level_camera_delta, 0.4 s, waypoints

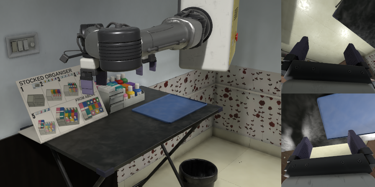R 25 479 1746, 0 100 0, 67 0 75, 94. L -157 358 1111, 0 100 0, 32 0 95, 94. Base. Camera 1467, 0 33 94, 100 1 0

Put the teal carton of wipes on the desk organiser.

R504499497500500500500 L500500500501500500500 B500500500
